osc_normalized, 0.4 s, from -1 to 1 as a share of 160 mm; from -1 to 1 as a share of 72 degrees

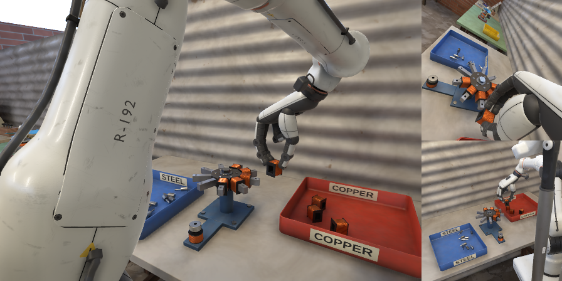R 595 75 203, 0 1 -100, 17 99 0, 25, tips 22 43 176, 33 89 178, 9 89 178, -14 61 79, -31 60 72. Base. Camera 33 -207 414, 71 66 -24, 67 -74 -3

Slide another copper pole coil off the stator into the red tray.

[0.378, -0.390, -0.192, 0.000, 0.000, 0.000, 0.85, 0.000, 0.000, 0.000, 0.000, 0.000, 0.000, 0.000, 0.000, 0.000, 0.000, 0.000, 0.000, 0.000, 0.000, 0.000, 0.000, 0.000, 0.000]
